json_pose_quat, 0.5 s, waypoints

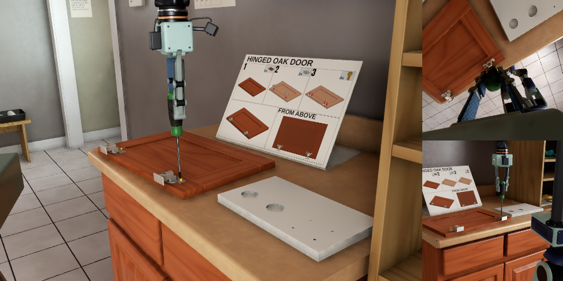R 429 198 195, -1 -2 -100, 10 -99 2, 32. Base. Camera 319 -657 378, 20 93 -29, 98 -22 -3
{"arm": {"position": [0.429, 0.198, 0.195], "rotation": [0.009, 0.999, 0.050, -0.004], "gripper": 0.032}, "base": [0.000, 0.000, 0.000]}

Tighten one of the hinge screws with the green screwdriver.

{"arm": {"position": [0.428, 0.198, 0.188], "rotation": [0.010, 0.931, -0.364, -0.001], "gripper": 0.022}}
